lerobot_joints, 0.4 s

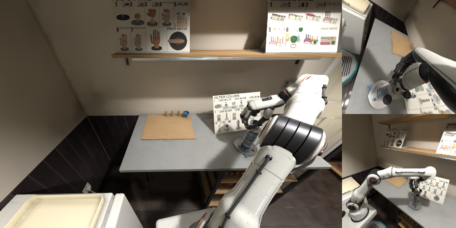R joints 58 32 58 -13 131 -157, 456 -411 1115, 0 1 -100, 56 83 1, 18, tips 21 46 177, 34 86 178, 9 85 178, -14 57 94, -30 55 84. Torso joints 469. Base. Camera 28 139 1553, 81 -14 -57, -17 -99 0
{"j1.pos": 57.7, "j2.pos": 32.2, "j3.pos": 57.9, "j4.pos": -12.9, "j5.pos": 131.4, "j6.pos": -157.2, "grip.pos": 13, "thumb_x.pos": 20.9, "thumb_y.pos": 46.3, "thumb_z.pos": 177.2, "index_x.pos": 33.6, "index_y.pos": 85.7, "index_z.pos": 178.3, "middle_x.pos": 9.1, "middle_y.pos": 85.2, "middle_z.pos": 177.9, "ring_x.pos": -14.0, "ring_y.pos": 57.0, "ring_z.pos": 94.0, "little_x.pos": -30.1, "little_y.pos": 55.4, "little_z.pos": 84.4, "t1.pos": 468.7, "forward.pos": 0.0, "left.pos": 0.0, "turn_left.pos": 0.0}

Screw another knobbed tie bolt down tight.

{"j1.pos": 59.9, "j2.pos": 17.5, "j3.pos": 79.4, "j4.pos": 8.6, "j5.pos": 96.1, "j6.pos": -117.7, "grip.pos": 3, "thumb_x.pos": 21.3, "thumb_y.pos": 48.6, "thumb_z.pos": 176.4, "index_x.pos": 33.5, "index_y.pos": 85.1, "index_z.pos": 178.2, "middle_x.pos": 9.2, "middle_y.pos": 84.6, "middle_z.pos": 178.6, "ring_x.pos": -14.1, "ring_y.pos": 57.8, "ring_z.pos": 94.0, "little_x.pos": -29.8, "little_y.pos": 55.4, "little_z.pos": 84.0, "t1.pos": 468.6, "forward.pos": 0.0, "left.pos": 0.1, "turn_left.pos": 0.0}
